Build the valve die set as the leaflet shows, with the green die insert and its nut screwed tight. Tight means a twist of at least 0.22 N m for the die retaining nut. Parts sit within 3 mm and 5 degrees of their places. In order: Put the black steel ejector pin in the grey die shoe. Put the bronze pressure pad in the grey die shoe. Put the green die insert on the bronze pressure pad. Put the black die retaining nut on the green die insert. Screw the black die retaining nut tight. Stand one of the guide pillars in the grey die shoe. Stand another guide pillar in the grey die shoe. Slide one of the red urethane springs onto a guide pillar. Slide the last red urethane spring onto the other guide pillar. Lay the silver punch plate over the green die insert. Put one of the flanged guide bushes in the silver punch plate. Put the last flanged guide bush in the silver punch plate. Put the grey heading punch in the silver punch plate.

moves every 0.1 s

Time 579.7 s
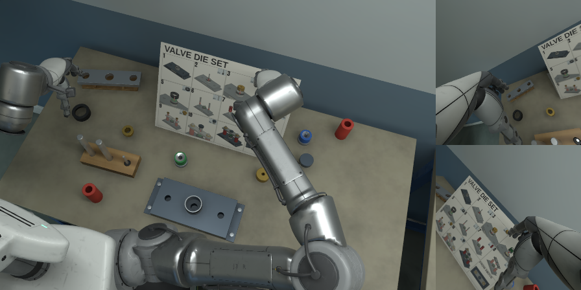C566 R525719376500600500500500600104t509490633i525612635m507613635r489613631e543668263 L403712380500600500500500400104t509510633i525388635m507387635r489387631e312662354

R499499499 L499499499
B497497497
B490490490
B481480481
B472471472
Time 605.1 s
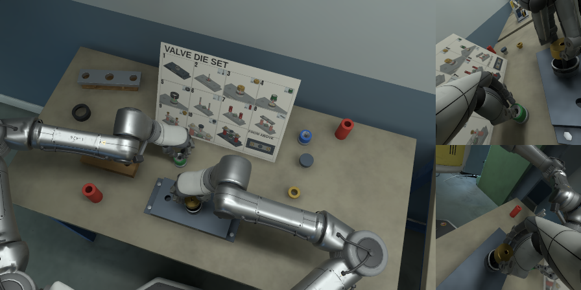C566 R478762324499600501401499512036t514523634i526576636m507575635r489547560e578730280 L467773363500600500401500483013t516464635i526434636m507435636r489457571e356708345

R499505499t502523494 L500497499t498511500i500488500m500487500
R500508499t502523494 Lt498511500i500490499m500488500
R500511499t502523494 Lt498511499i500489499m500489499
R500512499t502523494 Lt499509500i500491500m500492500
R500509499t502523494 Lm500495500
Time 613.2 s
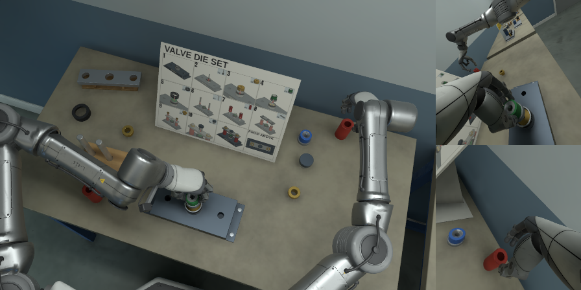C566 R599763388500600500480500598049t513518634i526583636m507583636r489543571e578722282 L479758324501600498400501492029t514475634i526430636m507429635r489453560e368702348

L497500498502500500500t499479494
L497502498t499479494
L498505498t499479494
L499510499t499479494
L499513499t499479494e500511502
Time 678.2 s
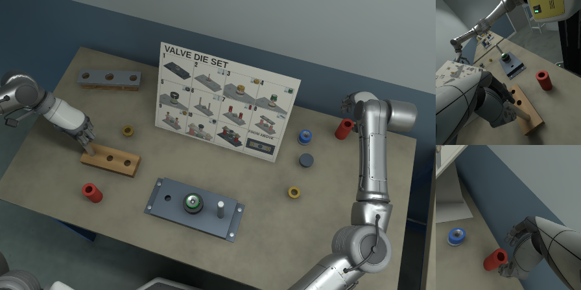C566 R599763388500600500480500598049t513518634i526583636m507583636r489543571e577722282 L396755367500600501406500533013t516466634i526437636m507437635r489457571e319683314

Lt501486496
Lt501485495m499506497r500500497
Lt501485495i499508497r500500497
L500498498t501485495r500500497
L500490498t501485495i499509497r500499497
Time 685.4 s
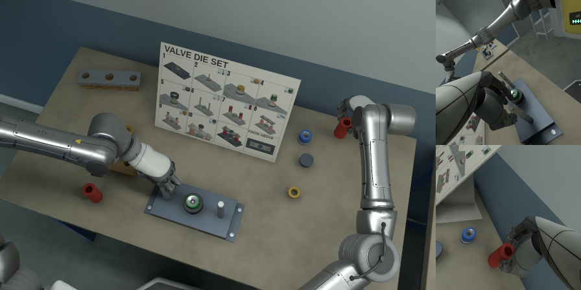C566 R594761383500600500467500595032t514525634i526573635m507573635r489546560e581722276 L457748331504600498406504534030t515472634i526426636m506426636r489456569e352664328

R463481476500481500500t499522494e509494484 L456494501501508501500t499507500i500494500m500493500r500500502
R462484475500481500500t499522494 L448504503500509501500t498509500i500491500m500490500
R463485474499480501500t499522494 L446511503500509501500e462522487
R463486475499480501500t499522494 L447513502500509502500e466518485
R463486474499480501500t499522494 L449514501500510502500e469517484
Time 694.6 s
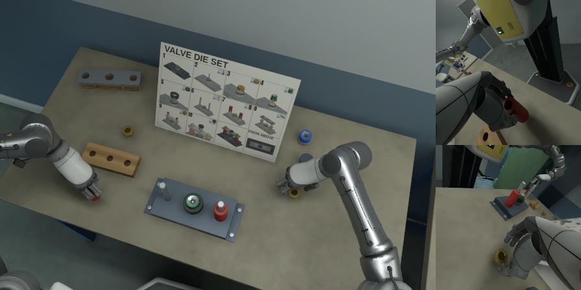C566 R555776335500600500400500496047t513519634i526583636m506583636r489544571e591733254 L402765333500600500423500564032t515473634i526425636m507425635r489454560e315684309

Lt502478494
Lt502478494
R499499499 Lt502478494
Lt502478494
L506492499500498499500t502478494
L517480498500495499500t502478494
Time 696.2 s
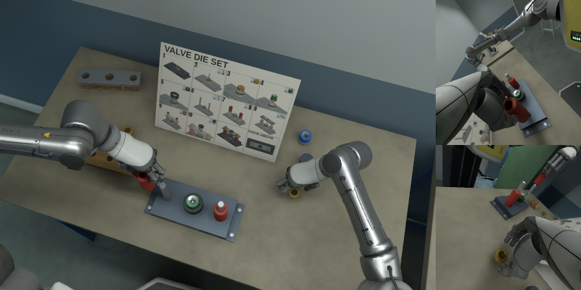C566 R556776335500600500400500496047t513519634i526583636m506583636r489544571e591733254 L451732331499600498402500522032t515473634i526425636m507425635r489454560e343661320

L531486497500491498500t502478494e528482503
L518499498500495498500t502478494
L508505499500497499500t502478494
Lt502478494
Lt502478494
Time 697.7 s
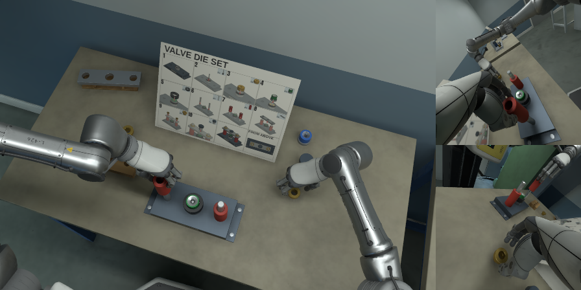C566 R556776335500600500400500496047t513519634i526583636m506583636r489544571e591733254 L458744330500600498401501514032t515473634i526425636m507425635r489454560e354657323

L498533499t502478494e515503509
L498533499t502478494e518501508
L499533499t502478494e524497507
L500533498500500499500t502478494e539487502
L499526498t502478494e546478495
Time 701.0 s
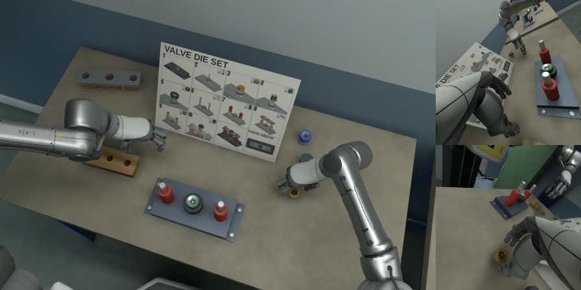C566 R556776335500600500400500496047t513519634i526583636m506583636r489544571e591733254 L445749357501600498403500474065t512490634i526408636m507408635r489457571e348657320

L475512545501480501500e483529511
L475511546501481501500e485529511
L476510545502481500500
L476510544502481500500
L477511544501481500500
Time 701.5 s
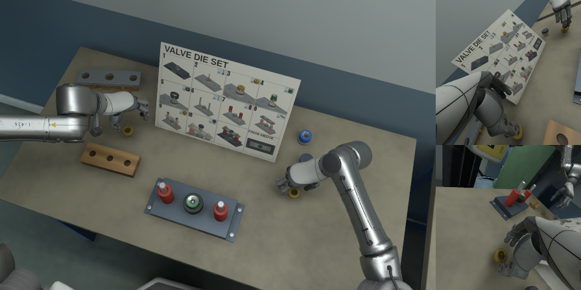C566 R555776335500600500400500496047t513519634i526583636m506583636r489544571e591733254 L432755381501600498419500441065t512490634i526408636m507408635r489457571e341670325

L477511545501480500500
L476511545501480501500
L476511545501481501500
L477511544502481500500e512512513
L477510544502481500500
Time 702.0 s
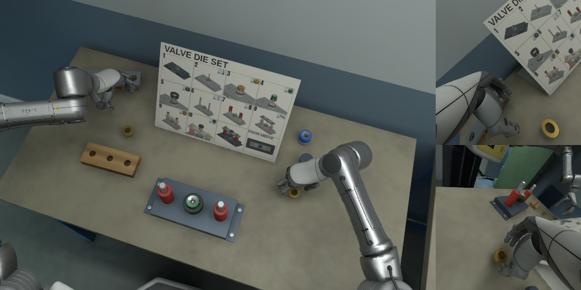C566 R555776335500600500400500496047t513519634i526583636m506583636r489544571e591733254 L419761406500600498445499416065t512490634i526408636m507408635r489457571e344676330

L477511544502481501500
L477511545501481501500
L477512544501481501500
L478513542502481501500e525518518
L482515537502484500500e525519517
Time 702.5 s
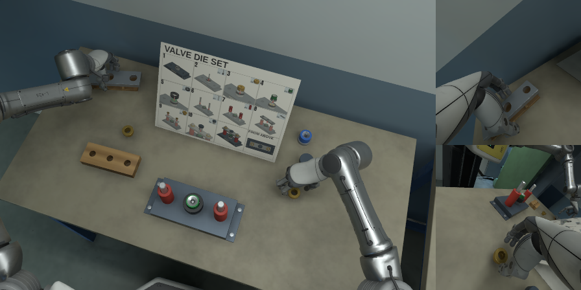C566 R555776335500600500400500496047t513519634i526583636m506583636r489544571e591733254 L406768430500600498478499402065t512490634i526408636m507408635r489457571e353684338

L486518528502488500500
L491515518502492501500
L496507507
L500501501
hold
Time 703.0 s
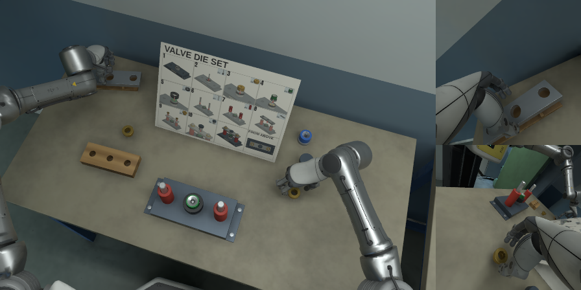C566 R555776335500600500400500496047t513519634i526583636m506583636r489544571e591732254 L401775441500600500494500400065t512490634i526408636m507408635r489457571e358690342

L500499498500500500500
hold
hold
L499508499
L499516499
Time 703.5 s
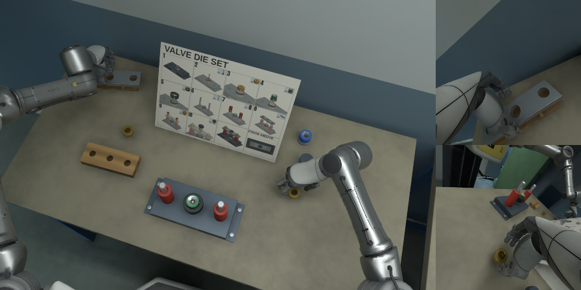C566 R555776335500600500400500496047t513519634i526583636m506583636r489544571e591732254 L401776441500600500494500400065t512490634i526408636m507408635r489457571e359691342

L499518499
L499513499
L499507498
hold
L500499498
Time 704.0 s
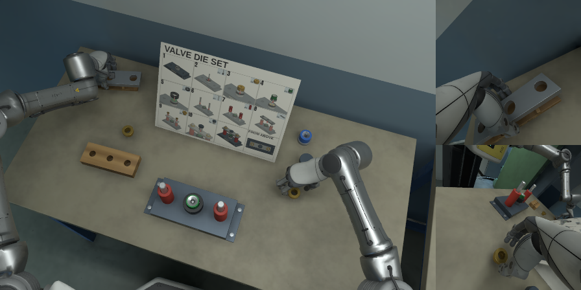C566 R555776335500600500400500496047t513519634i526583636m506583636r489544571e591732254 L401782441500600500494500400065t512490634i526408636m507408635r489457571e359694344

Lt500498500m500502500
Lt501495500i500504500m500505500
hold
Lt501495500m500505500
Lt501496500i500505500m500505500
Lt500501500i500505500m500505500
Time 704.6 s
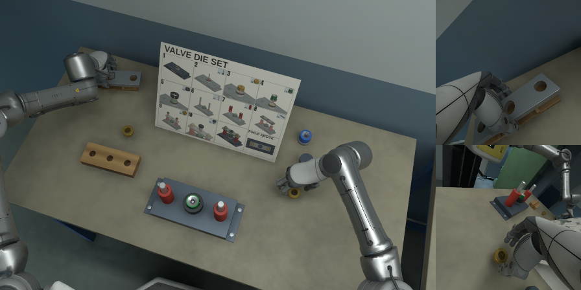C566 R555776335500600500400500496047t513519634i526583636m506583636r489544571e591732254 L401782441500600500494500400055t513485634i526413636m507414635r489457571e359694344

Li500505500m501500500
Lt500500499i500501500m500501500
Lt501487499i499506499m500506499r500500499
Lt502475496i499512498m499512497r500500497
Lt503467493i498517497m499516496
Lt502469493r500500497
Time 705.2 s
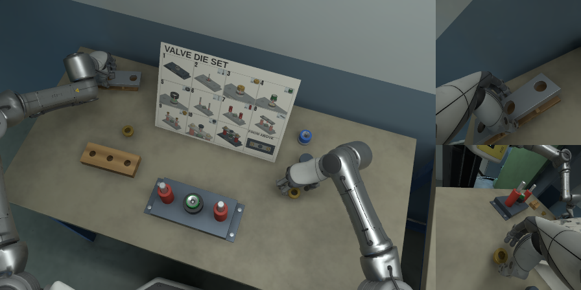C566 R555776335500600500400500496047t513519634i526583636m506583636r489544571e591732254 L401782441500600500494500400050t513483634i526417636m507417635r489457569e359694344

L499498499t502468492i498518496m500517495r500500497
L499493499t502468492r500500497
L499487499t502468492r500499497
L500481499t502468492r500499497e504492499
L500478498t502467492r500499497e505490499
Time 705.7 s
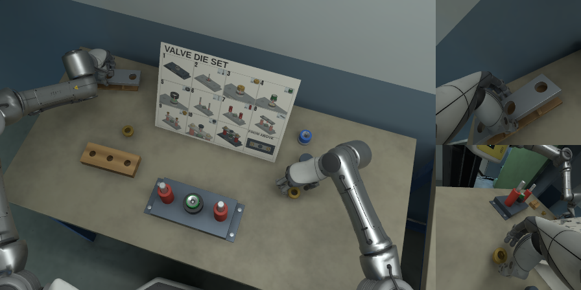C566 R555776336500600500400500496047t513519634i526583636m506583636r489544571e591733254 L401780441500600499494499400050t513483634i526417635m507417635r489456564e358693343

L500479497t502467492r500499497
L500486497t502467492
Lt502467492r500499498
Lt502467492r500499499
R500500499 L501493496t502467492r500499499
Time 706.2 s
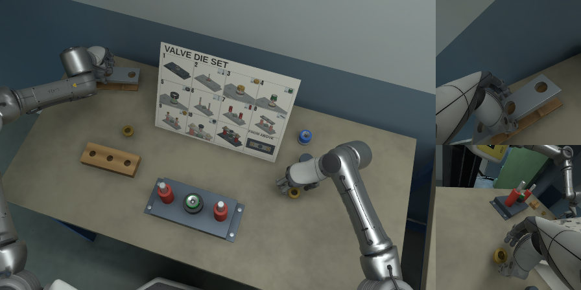C566 R555776336500600500400500496047t513519634i526583636m506583636r489544571e591732254 L401776441500600500494500400050t513483634i526417635m507417635r489454561e358690342

R499506498 L504483485t502467492
R499513497 L507473473501501500500t502467492
R499514497 L510469461500502500500t502467492
R500512498t500502500i500498500m500498500 L513471453499503500500t502467492i499517497
R500507498t501506500i500494500m500495500 L514473450499503500500t502467492e483479483
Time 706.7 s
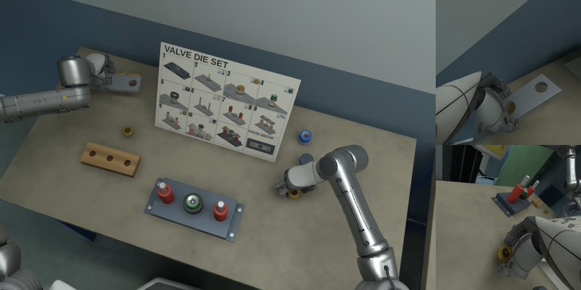C566 R555782335500600500400500496047t513519634i526582636m506582636r489544571e590736254 L405766426500600501492501400050t513483634i526417635m507417635r489454560e349681335

Rm500495500 L514474449499503500500t502467492e485480483
Rt501505500i500494500m500495500 L515475449499503500500t502467492e488482485
Rt501504500i500494500m500494500 L517476450499503499500t502467492e491483486
Rt501504500i500494500m500495500 L520478450498503499500t502467492e495484488
Rt500499500i500499500m500494500 L521480450498503500500t502467492e499486491
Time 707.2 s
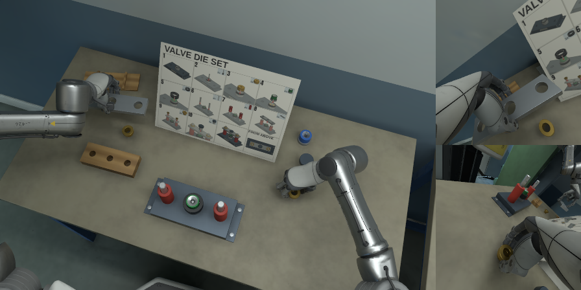C566 R555783335500600500400500496032t514525634i526574636m506574636r489544571e590736254 L415755397501600500486500401050t513483634i527417636m508417635r489454560e341672326

Rt500501500i499498500m500499500 L524480451499503500500t502467492e503486493
Rt501513497i499493498m500495498r500500499 L527481452499503500500t502467492e508486496
Rt502525494i498487497m500491496r500500497 L529483454498504501500t502467492e513486499
R500498499t502524494m500490496 L531485454498504501500t502467492e519486501
R500493499t502523493i498487496m500490496r500500497 L533486455499503500500t502467492e523484502
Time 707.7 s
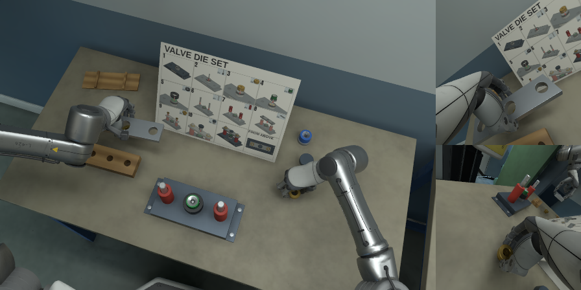C566 R555783335500600500400500496030t515527634i526573636m507572635r489544568e590736254 L431748373500600500481500402050t513483634i527417636m508417635r489454560e343665323

R499487499t502523493r500500497 L534487456499503500500t502467492e527484503
R499483498t502523493r500500497 L535488458499503500500t502467492e532484504
R499485498t502523494r500500497 L536490459499503500500t502467492e536484504
R500490499t502526493i498486496m499488496r500501497 L538490459499503500500t502467492e540484504
Rt503529491i498484495m499487495r500501497 L538490460499503500500t502467492e542484502
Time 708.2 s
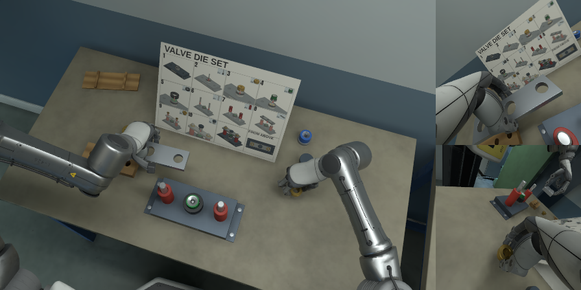C566 R555777335500600500400500496029t515527634i526573636m506572635r489544564e591733254 L451744351500600499476499403050t513483634i527417636m508417635r489454560e360656325

R499498499t503532489i498483495m499486494r500501497 L538490461500503500500t502467492e544484500
Rt503532489 L537491461499503499500t502467492e545486498
Rt503531489r500501498 L536491462499503499500t502467492e544487496
Rt503531490 L534492464500503499500t502467492e543488493
Rt503531490r500501499 L531495467t502467492e541492494
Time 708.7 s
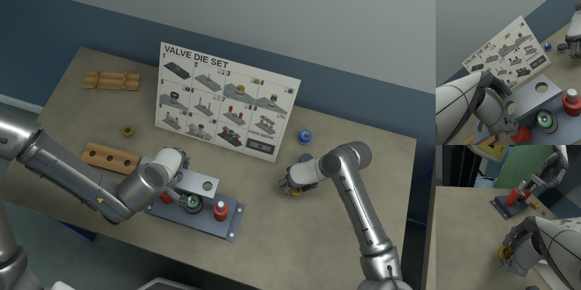C566 R555777335500600500400500496029t515527634i526572636m506572635r489546560e591733254 L471742331500600499471499404050t513483634i527417636m508417635r489454560e384648324

Rt503531490 L527497470499502500500t502467492e538496494
Rt502531489r500501500 L519501478499502500500t502467492e528500497
Rt502531489 L510504487t502467492e519504500
Rt502531489 L503502495t502467492e509503501
Rt502531490 Lt502467492e502502501
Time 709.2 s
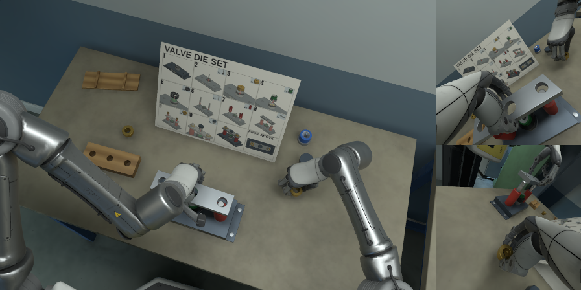C566 R555777335500600500400500496028t515527634i526573636m506572635r489547560e591733254 L480745324500600498469498405050t513483634i527417636m508417635r489454560e398647323

Rt502531490i497482495 Lt502467492
Rt502531490 Lt502467492
R499498498t502531489 Lt502467492
Rt502531489 Lt502467492
Rt502531489 L497495499t502467492
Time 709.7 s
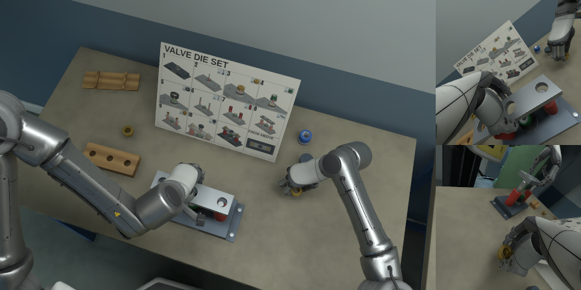C566 R555777335500600500400500496029t515527634i526572636m506571635r489547560e591733254 L479745324500600498469498405050t513483634i527417636m508417635r489454560e397647323

R498497498t502531489m501486495 Lt502467492
Rt502531489 Lt502467492
Rt502531489 Lt502467492
Rt502531489i497482494 Lt502467492
Rt502531489 Lt502467492
Rt502531489 L498497498500500499500t502467492
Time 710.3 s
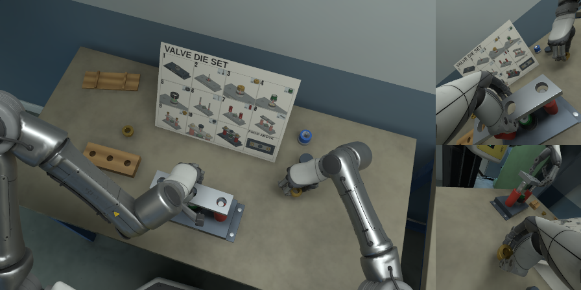C566 R555776335500600500400500496029t515527634i526573636m507572635r489547560e591733254 L479745324500600498469498405050t513483634i527417636m508417635r489454560e397647323

Rt502531489 L496498498500499498500t502467492e499503502
Rt502531489 L496500499500499498500t502467492e500504503
Rt502531489 L497502499t502467492e501506504
Rt502531489 L498505499t502467492e504506503
Rt502531489 L498508499t502467492e506507504
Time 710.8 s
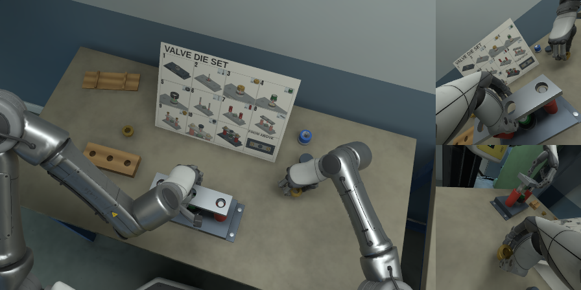C566 R555776335500600500400500496029t515527634i526572636m507572635r489547560e591733254 L478748323502600498470499405050t513483634i527417636m508417635r489454560e397650325

R499498499t502531489 L498509499t502467492e507509506
Rt502531489 L498510498t502467492e507511507
Rt502531489 L498510499t502467492e507511506
Rt502531489 L498510499t502467492e507511506
Rt502531489m499486494 L499507499t502467492e506509505
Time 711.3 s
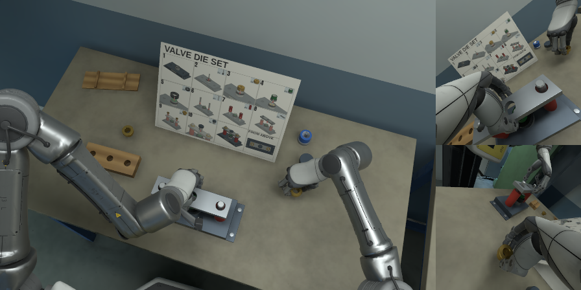C566 R555776335500600500400500496029t515527634i526572636m507572635r489547560e591733254 L478756324502600498470499405050t513483634i527417636m508417635r489454560e401655329

Rt502531489 L499504498t502467492e504507503
Rt502531489 Lt502467492e503504502
Rt502531489 L498496499t502467492
Rt502531489 Lt502467492
Rt502531489 Lt502467492
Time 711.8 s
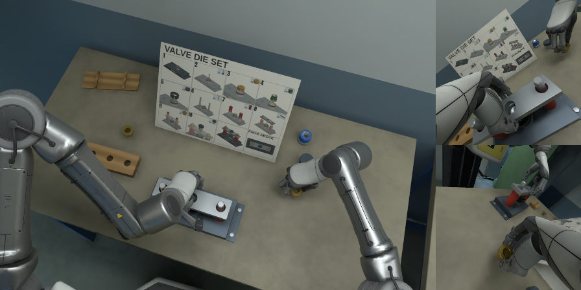C566 R555776335500600500400500496029t515527634i526572636m507572635r489547560e591733254 L478758323502600498470499405050t513483634i527417636m508417635r489454560e402657330

Rt502531489 Lt502467492
Rt502528491i497484495m499487495 L498500499t501483497i499508499m499508498
Rt501527492i498485495m499488496 Lt500499500i500500501m500501500
Rt501525492m500489496 Lt500501500i500499500m500499500
Rt501524493i498486496
Rt501523493m500490496 Lt500501500i500500499m500499500
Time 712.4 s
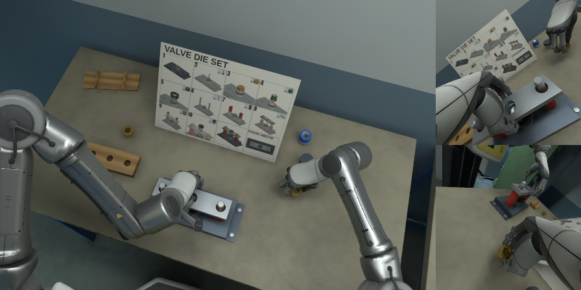C566 R555776335500600500400500496029t515527634i527572636m507572635r489547560e591733254 L478758323502600498470499405054t513486634i527416636m508415636r489454560e402657330

Rt501523493i497487496 Li500499500
Rt501523493 Lt499504500i500495500m500495500r500500501
Rt501522493 L499499499t499505500i499492500m500493500r500502505
Rt501522494 Lt500503500i499495500m499495500r500501506
Rt501522494m500491497 Li499499500m499499500r500501506
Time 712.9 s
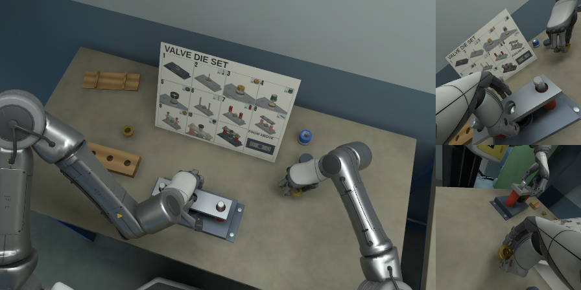C566 R555776335500600500400500496029t515526634i526572636m507572635r489547560e591733254 L478759323502600498470499405065t512490634i526409636m508409636r489455565e402657330

R496490498t501522494 L498491500t501495500i500504500m499505500r500501507e497493495
R490475497t501522494 L498476501500501500500i500504500e489483489
R481464494t501523494 L494467509501503500500i500504500m500505500e475483490
R472462490499501500500t501522494 L489468526501506500500t501496500i500505500m500505500e461491496
R464466489t501522494i498488497 L484478541500508500500t501496500i500505500e455502503
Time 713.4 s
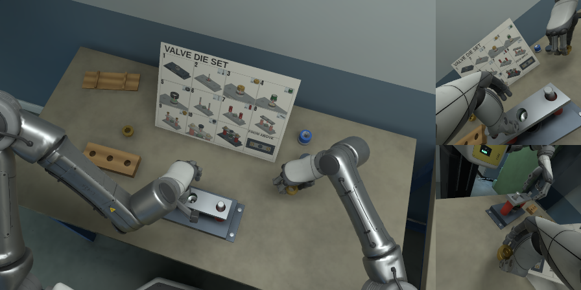C566 R550766333500600500400500497029t515526634i526572636m507572635r489547560e591728254 L477749327502600499467499406055t513485634i526413636m507414636r489456571e391651326

R460471489t501523494 L482491549500509500500e458511509
R458474488499500501500t501523494 L481502551501509500500t500495499i499503499m500503499r500500499e463518512
R457476486t501522494 L480507549501508500500t500499500i500500499m500500499r501500500e467521512
R456478485t501522494 L476511546501507500500m500499500e468522510
R455478485499501501500t501522494i498487496 L472513545501508500500i500499500e467523508
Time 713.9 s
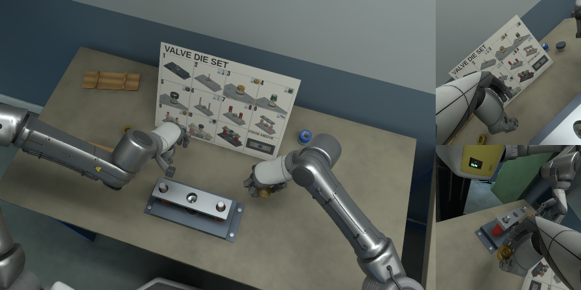C566 R526750326500600499400500497029t515527634i526573636m507572635r489547560e591722257 L466748356501600498451499413047t513481634i526418635m507418635r490456571e371659331

R456479486t501522494e495491514 L467516542501508500500e467523506
R457481487t501522494 L464518538501508499500r499500500e467522504
R459484487t501522494 L461519532501508499500e467521501
R462487487t501522494 L458521528501508500500e468520499
R470493490499501502500t501522494 L458522525501507500500e471518497
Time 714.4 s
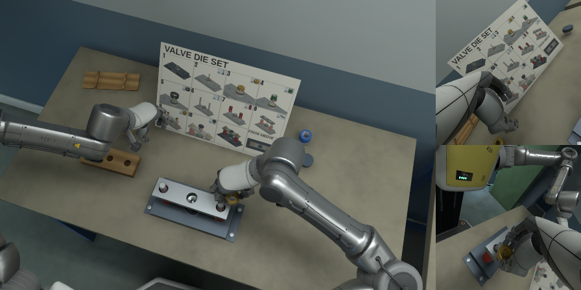C566 R504741319500600498400500498029t515527634i526573636m507572635r489547560e588717265 L447758376501600499438500422048t513481634i525418635m507417635r489456571e352669331

R480500493t501522494 L458522522500507500500
R490504496t501522494 L460522520500507500500
R496502498t501522494 L462523519501507500500e478521498
Rt500522494 L468524515501505500500e483521500
Rt500522494 L475523512500504500500e490517502
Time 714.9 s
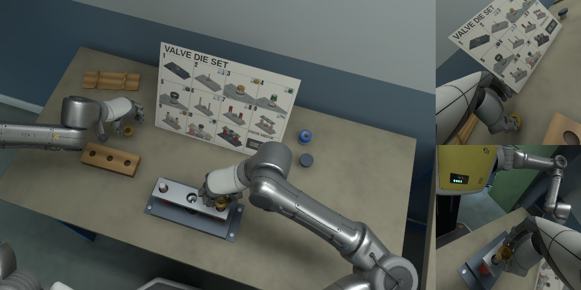C566 R498742317499600497400499499029t515527634i526573636m507572635r489547560e586718267 L426771387501600500428500430048t513481634i525418635m507417635r489456571e339679329

Rt500522494 L484517507e496511503
Rt500522494 L494508502
Rt500522494
Rt500522494
Rt500522494
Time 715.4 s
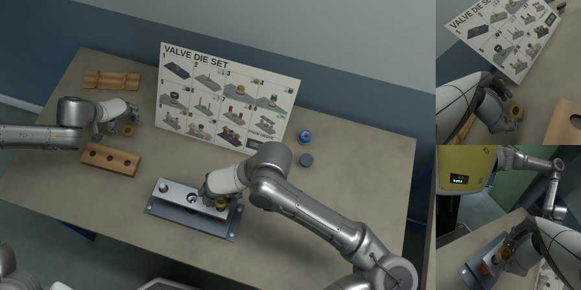C566 R499742317498600497400498499029t515527634i526573636m507572635r489547560e586718267 L422776389500600500427500432048t513481634i525418635m507417635r489456571e338682329

Rt500522494
Rt500522494
R501499500t500522494 L501499499
Rt500522494
Rt500522494
Rt500522494
Rt500522494
R499500499t500522494
